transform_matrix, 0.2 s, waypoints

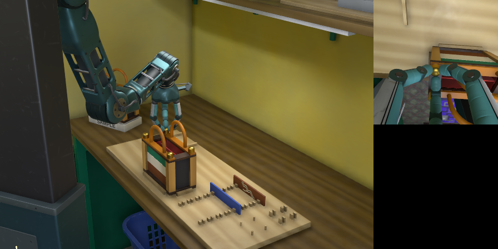R 508 -43 171, -1 0 -100, -88 -47 1, 14, tips 0 -15 153, 13 8 152, -13 7 153. Base. Camera -843 -684 813, 85 36 -39, 38 -92 -1
matrix: 0.467 -0.884 -0.008 0.508 -0.884 -0.467 0.002 -0.043 -0.006 0.006 -1.000 0.171; gripper: 0.014; thumb: 0.000 -0.015 0.153; index: 0.013 0.008 0.152; middle: -0.013 0.007 0.153
base: 0.000 0.000 0.000

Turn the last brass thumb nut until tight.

matrix: 0.550 -0.835 -0.008 0.508 -0.835 -0.550 -0.003 -0.042 -0.002 0.008 -1.000 0.175; gripper: 0.012; thumb: 0.000 -0.014 0.152; index: 0.012 0.008 0.152; middle: -0.013 0.008 0.153
